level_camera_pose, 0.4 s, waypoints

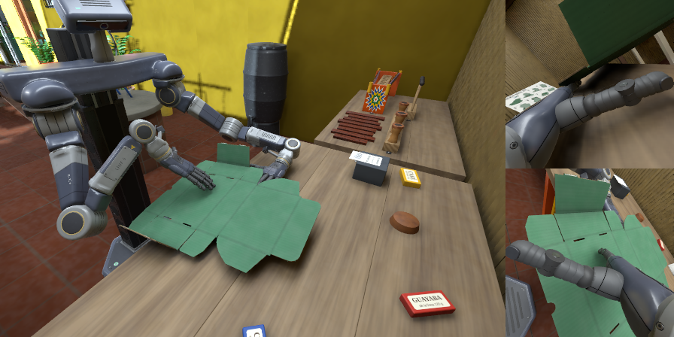R -240 513 690, -14 99 0, 99 13 10, 96, tips 122 1 31, 26 143 97, 4 154 102, -18 145 97, -39 123 85. L 43 580 735, -30 84 -45, 47 54 70, 96, tips 122 -2 32, 27 -144 96, 4 -154 102, -18 -145 98, -38 -123 85. Base. Camera 1334, 1 53 85, 100 -1 0
R440628422486599500599513510096t500500500i500500500m500500500r500500500l500500500 L511645434470584455547554570096t500500500i500500500m500500500r500500500l500500500 B500500500

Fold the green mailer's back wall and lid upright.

R444634419472596500596528500096 Lt500501499i500500501m500501501r500499499
